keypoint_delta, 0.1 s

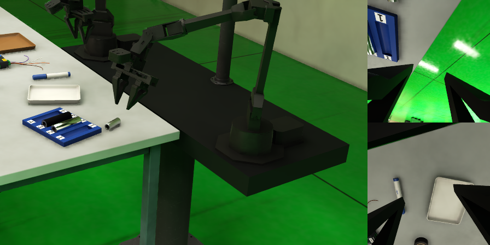R -309 658 2002, 2 100 0, 58 -1 -81, 66. L -124 706 1590, -32 89 -33, 76 3 -65, 43. Camera 837, 3 43 90, 100 -7 0

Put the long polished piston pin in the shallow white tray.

R500500500500500500500500500 L470511535496494492495494491
